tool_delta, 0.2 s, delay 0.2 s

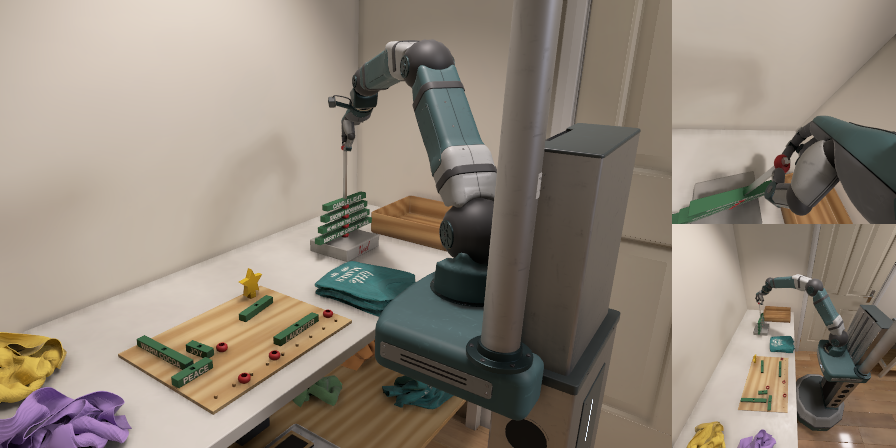R 28 324 1544, -12 99 -1, -11 -1 99, 9, tips 19 29 107, 18 62 108, 7 45 64. Base. Camera 1371, 0 33 94, 100 0 0

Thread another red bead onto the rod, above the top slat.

R499499517494522527496t500502499i501496498m500500500 B500500500
